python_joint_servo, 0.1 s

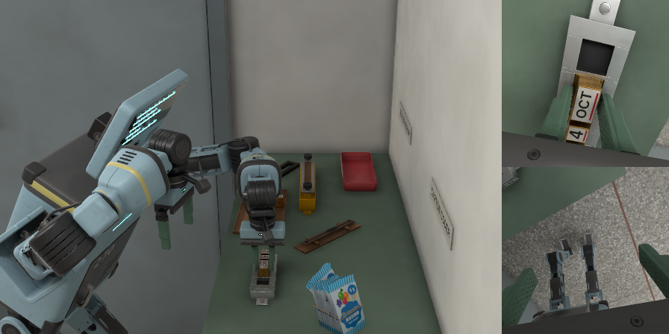R joints 157 39 -86 106 -54 107 -106, 398 -166 246, 0 0 -100, 0 -100 0, 110. L joints 131 15 -91 83 -80 93 -8, 536 37 55, 1 0 -100, -97 -24 -1, 28. Torso joints 367. Base. Camera 999 -1322 960, -31 86 -40, 94 33 -3
right.servo_j([2.737, 0.674, -1.502, 1.843, -0.937, 1.859, -1.857])
right.gripper.move(0.110)
left.servo_j([2.283, 0.266, -1.587, 1.456, -1.400, 1.623, -0.132])
left.gripper.move(0.028)
torso.move(0.367)
base.move(0.000, 0.000, 0.000)

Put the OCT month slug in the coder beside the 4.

left.gripper.move(0.036)
